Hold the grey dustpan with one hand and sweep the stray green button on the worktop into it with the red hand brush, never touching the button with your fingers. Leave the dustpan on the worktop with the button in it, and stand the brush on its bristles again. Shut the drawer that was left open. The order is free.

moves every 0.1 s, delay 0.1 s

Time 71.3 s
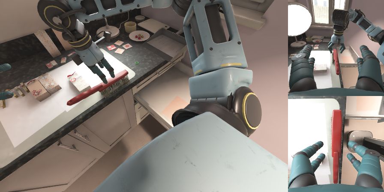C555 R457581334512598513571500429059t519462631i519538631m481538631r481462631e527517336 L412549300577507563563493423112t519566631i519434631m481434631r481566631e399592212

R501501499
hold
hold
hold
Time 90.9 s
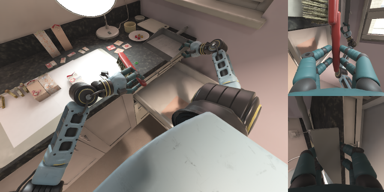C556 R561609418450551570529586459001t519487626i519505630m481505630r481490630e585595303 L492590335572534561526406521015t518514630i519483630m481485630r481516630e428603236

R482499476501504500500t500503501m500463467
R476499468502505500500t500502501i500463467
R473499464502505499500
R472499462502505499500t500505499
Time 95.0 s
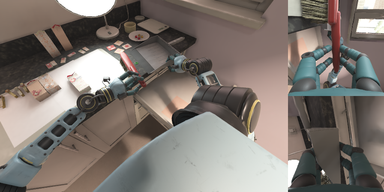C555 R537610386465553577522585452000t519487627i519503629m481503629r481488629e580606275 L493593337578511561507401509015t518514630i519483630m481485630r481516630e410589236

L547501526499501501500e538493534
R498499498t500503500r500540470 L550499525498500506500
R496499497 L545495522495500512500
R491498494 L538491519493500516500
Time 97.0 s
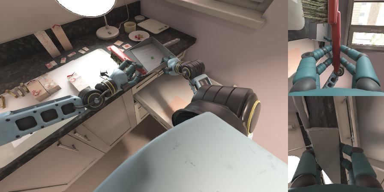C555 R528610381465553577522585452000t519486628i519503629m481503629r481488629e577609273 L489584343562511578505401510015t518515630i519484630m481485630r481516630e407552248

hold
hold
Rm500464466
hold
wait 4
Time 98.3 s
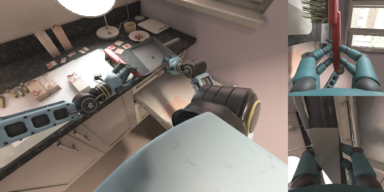C555 R531610384463553576523585452000t519486628i519503629m481503629r481488629e578608275 L484586341560510580504401510015t518515630i519484630m481485630r481516630e404551245

R529499529501494498500 L496520495502500500500
R531500531501494499500 L498515497
R531499531501494499500 L500508498
R530498530502494499500t500505499
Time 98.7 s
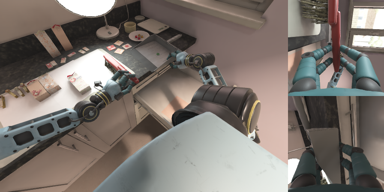C555 R541610394456553572527585454000t519486628i519503629m481503629r481488629e584603282 L482593339560509580503400509015t518515630i519484630m481485630r481516630e402559242

R530498530502495498500
R529498530502495498500
R530498530502495498500
R529499529502494499500
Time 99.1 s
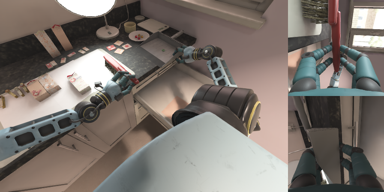C555 R551610406451553569531585457000t519486628i519502629m481503629r481488629e586599292 L482593339560509580503400509015t518515630i519484630m481485630r481516630e402560242

R524499524
R517499517502497499500
R510498509
hold
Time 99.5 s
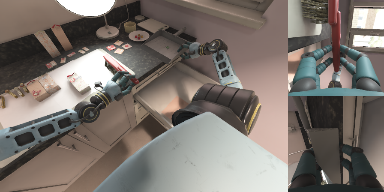C556 R559610414446553566533585459000t519486628i519502629m481503629r481488629e586595301 L482594339560509580503400509015t518515630i519484630m481485630r481516630e402560242

hold
hold
R500500499501500499500t500504499i500472477m500471476r500533479 Lt500482492i499531482m499529483r499469482
Rt500501500i500489494m500489494r500512495 Lt500494498i500512496m500511496r500488496
R500499499t500499500i500501500m500501500r500499500 Lt500501500i500499500m500499500r500501500
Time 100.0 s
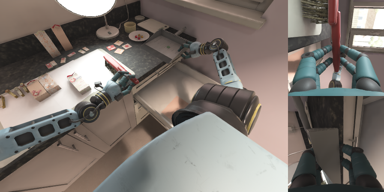C555 R559610415446553566534585459001t519486628i519503629m481503629r481488629e586594303 L482593339560509580503400509016t518515630i519483630m481485630r481517630e402560242

Rt500497500i500503500m500503500r500497500 Lt500503500i500497500m500497500r500503500
Rt500495500i500504499m500504499r500495500 Lt500505500i500496500m500495500r500504500
Rt500480502i500527500m500527500r500480501 L500499498t500510500i500491500m500491500r500509500
Rt500476502i500535499m500535499r500478501 Li500490500m500490500r500507500
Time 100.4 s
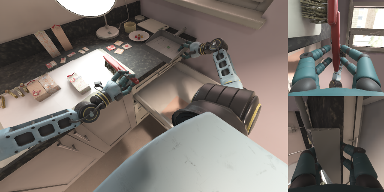C555 R559610415447553566534585460011t519481628i519508630m481508629r481484629e586594303 L482593339560509580504400508024t519520630i519479630m481480630r481521631e402560242

Rt500486502i500526501m500526501r500484502 Li500495500m500494500
Rt500498501i500510500m500510500r500493501 Lm500497500r500502500
Rm500501501 Lt500500501i500501501m500500501
R500498498t500502500 L500499498m500500501
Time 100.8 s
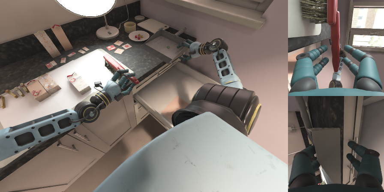C555 R559610415447553566534585460056t519464631i519536631m481536630r481465631e586594303 L482593339560509580504400508038t519527631i519472630m481473630r481527631e402560242

R502492495498502500500 L496499493
R506485490496504501500 L492498487
R514476481493507503500 L486497479
R522473470491509505500t500499500 L481495474
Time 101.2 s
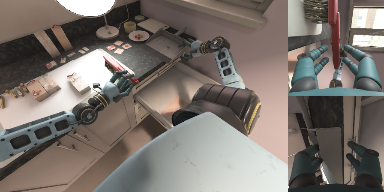C556 R561607413449555566532584456054t519466631i519536631m481536631r481465631e587593302 L480593336560509580504400508037t519527631i519473631m481473631r481527631e400559240

R530480460488511506500 L479491471
R536492453486512506500 L480487472
R537510451485513506500 L484486477
R536524451485512506500 L489489484e490492483
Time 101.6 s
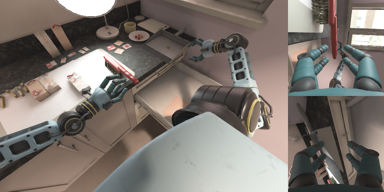C555 R572601399454561564519578440055t519465631i519536631m481536631r481465631e591593293 L473590327559509580504400508037t519527631i519473631m481473631r481527631e394557232

R532533452485512507500 L495493491e496494493
R529536451485512507500
R526534448485512507500
R524530444484512506500 L499499498
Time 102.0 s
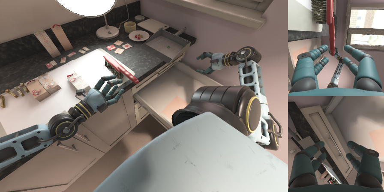C555 R583612382458568560503567426055t519465631i519536631m481536631r481465631e591595279 L471588324560509580504400508037t519527631i519473631m481473631r481527631e391554227

R521525440484511506500
R518522438484511506500
R516520437484511507500
R516518436485512506500e482502463
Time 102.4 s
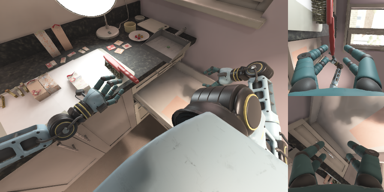C555 R591622361461576552487551415055t519465631i519536631m481536631r481465631e589596264 L471587324560508580504400508037t519527631i519473631m481473631r481527631e391554227

R515517436485512506500e477506466
R514517435484512506500e478503467
R514517435484512506500e482496467
R514517435484513506500
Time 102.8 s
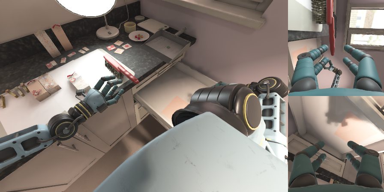C555 R596628339462582543470533411055t519465631i519536631m481536631r481465631e582597250 L471588324560508580504400508037t519527631i519473631m481473631r481527631e391555227

R514517435484513506500
R513518435485514506500
R511522437486514507500
R506528441485514508500
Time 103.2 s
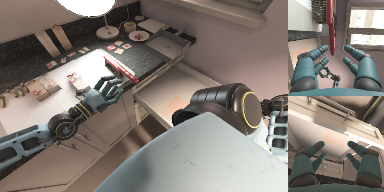C555 R601635316463586534453514413055t519465631i519536631m481536631r481465631e575594238 L471588324560508580504400508037t519527631i519473631m481473631r481527631e391555227

R497539450484514507500e480500485
R488547461484514506500e483500488
R481550473485513504500e491494489
R480547481487511503500e501487490
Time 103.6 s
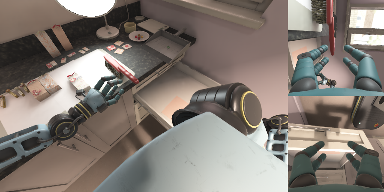C555 R600649299461588525438494422055t519465631i519536631m481536631r481465631e568592232 L471588324560508580504400508037t519527631i519473631m481473631r481527631e391555228

R484537486490509502500e505486492
R489525491494507501500e502492496
R494513495
hold
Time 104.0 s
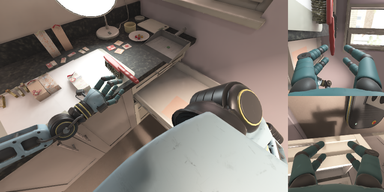C555 R595662294461590519430484431055t519465631i519536631m481536631r481465631e569589229 L471588324560508580504400508037t519527631i519473631m481473631r481527631e391555228

R499501499
hold
hold
hold
hold
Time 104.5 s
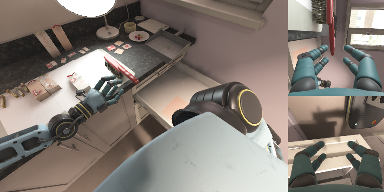C555 R594663294461590519429484431055t519465631i519536631m481536631r481465631e568589229 L471588324560508580504400508037t519527631i519473631m481473631r481527631e391555228

R500500501 L500501500
L499501501
hold
hold
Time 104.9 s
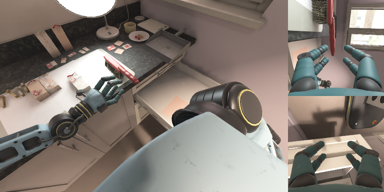C555 R594663294461590519429484431055t519465631i519536631m481536631r481465631e569589229 L471588325560509580504400508037t519527631i519473631m481473631r481527631e391555228

L500499499
hold
hold
R494500505
R488500511501500501500
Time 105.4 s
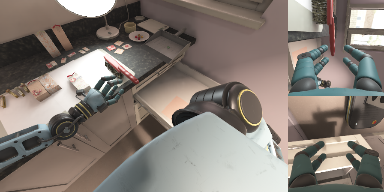C555 R594663294461590519429484431055t519465631i519536631m481536631r481465631e569589229 L471588325560509580504400508037t519527631i519473631m481473631r481527631e391555228

R481500518503500501500
R476500524504501502500e499504502
R469500531505501502500
R460500540506500503500
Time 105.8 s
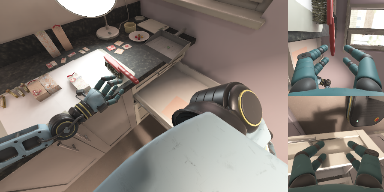C555 R589663300460589521429485431055t519465631i519536631m481535631r481466631e568590229 L471588325560508580504400508037t519527631i519473631m481473631r481527631e391555228

R455500546507500502500r500499500
R452500549508500503500
R452500549508500503500
R452500549508500503500 L500500499
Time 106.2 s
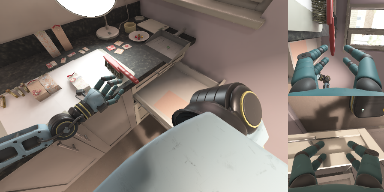C555 R574664315458586528429488431055t519465631i519536631m481535631r481466631e566595233 L471588325560509580504400508037t519527631i519473631m481473631r481527631e391555228

R452500549508500503500
R452500549508500503500r500499501
R451500548508500503500
R452500548508500503500r500498501
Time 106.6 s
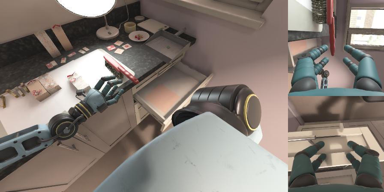C555 R558664332455582536429491430055t519465631i519536631m481535631r481466631e564603240 L471588325560509580504400508037t519527631i519473631m481473631r481527631e391555228

R452500548508500503500
R452500549508500502500
R452500549508500502500
R452500548508500502500
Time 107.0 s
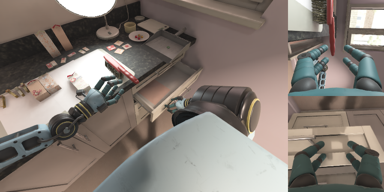C555 R541664349453577543428495430055t519465631i519536631m481535631r481465631e560611250 L471588325560509580504400508037t519527631i519473631m481473631r481527631e391555228

R453499547508500503500
R455499544507500502500
R462499538506500502500r500499500
R469499531
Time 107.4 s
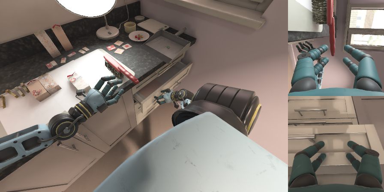C555 R525665366451572549428498431055t519465631i519536631m481535631r481464632e554618262 L471588325560509580504400508037t519527631i519473631m481473631r481527631e391555228

R475499525503499501500
R478499521r500500499
R481499518
R484499515501500500500
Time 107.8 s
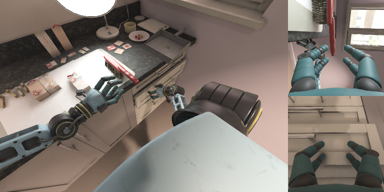C555 R515665376449569552428500430055t519465631i519536631m481535631r481464631e549620271 L471588325560509580504400508037t519527631i519473631m481473631r481527631e391555227

R490499509
hold
hold
R501499499
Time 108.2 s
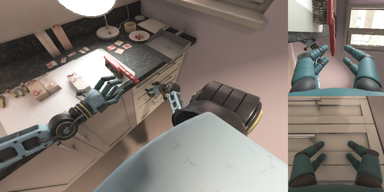C555 R511665380449568552428500430055t519465631i519536631m481535631r481464631e547621275 L471588324560509580504400508037t519527631i519473631m481473631r481527631e391555227

hold
hold
hold
hold
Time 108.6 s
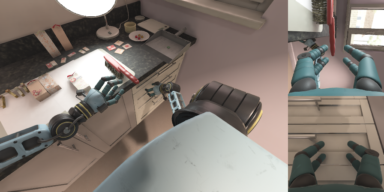C555 R511665380449569552428500430055t519465631i519536631m481535631r481464631e547621275 L471588324560509580504400508037t519527631i519473631m481473631r481527631e391555227

R504498495e498500496
R508498490
R515497483
R520495478
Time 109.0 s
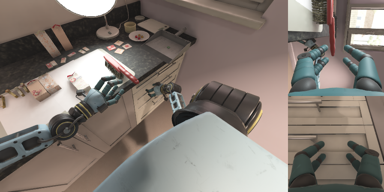C555 R513664378450569552428500430055t519465631i519536631m481535631r481464631e547621274 L471588324560509580504400508037t519527631i519473631m481473631r481527631e391555227

R523494476
R523494476
R518496480
R513497486
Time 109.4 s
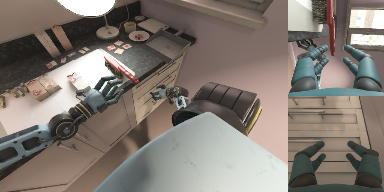C555 R521663370450569553428501430055t519465631i519536631m481535631r481464631e551619266 L471588325560508580504400508037t519527631i519473631m481473631r481527631e391555227

R507499492
hold
hold
hold
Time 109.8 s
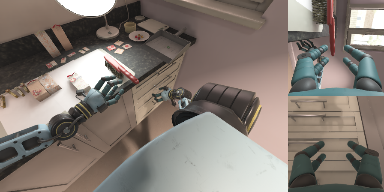C555 R523662368449568553428500430055t519465631i519536631m481535631r481464631e553618262 L471588325560509580504400508037t519527631i519473631m481473631r481527631e391555227

hold
hold
hold
hold
hold
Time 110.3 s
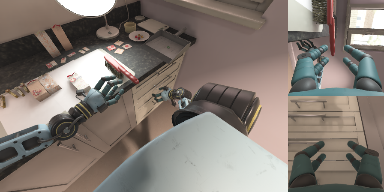C555 R523662368449569552428500430055t519465631i519536631m481535631r481464631e553618262 L471588325560509580504400508037t519527631i519473631m481473631r481527631e391555227

hold
hold
hold
hold
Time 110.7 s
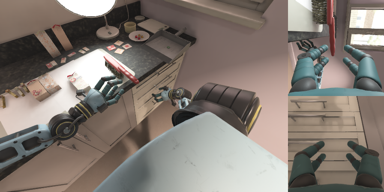C555 R523662368449569552428500430055t519465631i519536631m481535631r481464631e553618262 L471588325560509580504400508037t519527631i519473631m481473631r481527631e391555227

hold
hold
hold
hold
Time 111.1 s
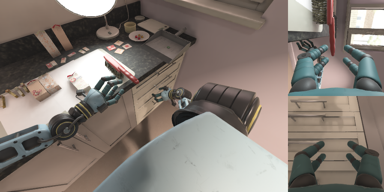C555 R523662368449569552428500430055t519465631i519536631m481535631r481464631e553618262 L471588325560509580504400508037t519527631i519473631m481473631r481527631e391555227

hold
hold
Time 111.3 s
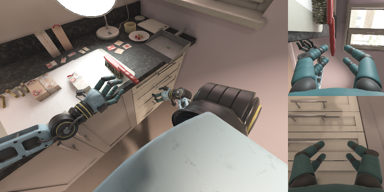C555 R523662368449569552428500430055t519465631i519536631m481535631r481464631e553618262 L471588325560509580504400508037t519527631i519473631m481473631r481527631e391555227

hold
hold
hold
hold
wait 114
done
